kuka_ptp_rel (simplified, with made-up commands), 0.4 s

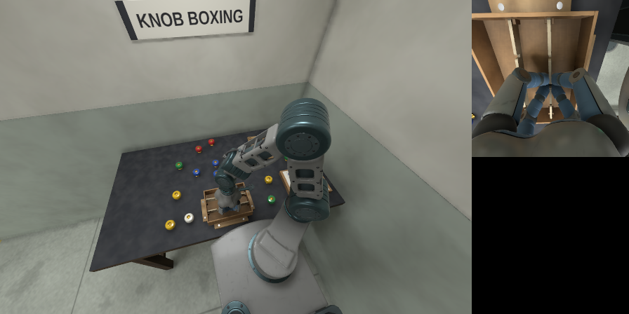R joints 57 -112 13 138 -2 28 -74, 296 87 38, -1 2 -100, -65 76 3, 6, tips 0 -13 156, 12 0 156, 0 13 157, -12 0 157. Torso joints 574. Base. Camera 12 140 741, 61 -19 -77, -30 -95 0

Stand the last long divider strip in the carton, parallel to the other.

PTP_REL {A1 0.03, A2 -0.56, A3 1.15, A4 0.56, A5 0.38, A6 -2.06, A7 0.29}
GRIP(0.0)
